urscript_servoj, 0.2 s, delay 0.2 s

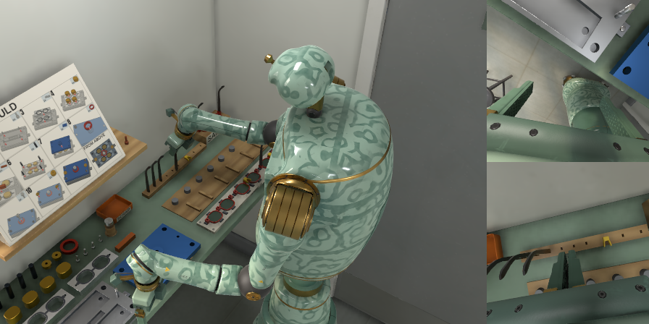R joints 24 19 -9 79 38 -91 52, 543 -354 949, 40 -14 -91, -33 -94 0, 4. L joints 10 -5 9 97 41 -131 38, 387 263 910, 0 0 -100, 0 -100 0, 110. Torso joints 499. Base. Camera -93 1138 2321, 18 -73 -66, -97 -26 1
servoj([0.4225, 0.3393, -0.1636, 1.3844, 0.6710, -1.5866, 0.9019]) # right
rq_move(245) # right
servoj([0.1742, -0.0917, 0.1581, 1.6889, 0.7204, -2.2919, 0.6628]) # left
rq_move(0) # left
set_torso([0.499])
set_base([0.000, 0.000, 0.0000])

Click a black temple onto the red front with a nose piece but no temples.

servoj([0.0895, 0.4595, -0.0293, 1.7696, 0.7952, -1.6780, 0.9541]) # right
rq_move(255) # right
servoj([0.1736, -0.0909, 0.1570, 1.6883, 0.7196, -2.2896, 0.6625]) # left
set_base([0.000, 0.000, -0.0001])
